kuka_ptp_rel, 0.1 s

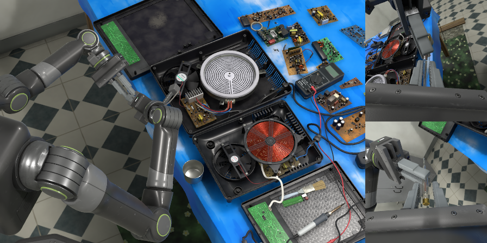R joints 9 29 110 72 -72 20, 516 -204 191, 44 72 -53, 13 -63 -76, 25. L joints 53 -15 39 59 -91 52, 541 -180 182, -38 -81 -46, -61 59 -54, 12. Torso joints 694. Camera -436 -741 1699, 51 20 -83, 34 -94 -2

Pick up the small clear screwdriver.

R: PTP_REL {A1 -2.70, A2 -1.81, A3 1.95, A4 -3.48, A5 5.00, A6 0.09}
L: PTP_REL {A1 0.04, A2 0.01, A3 -0.07, A4 0.02, A5 0.02, A6 -0.03}
L: GRIP(0.3)
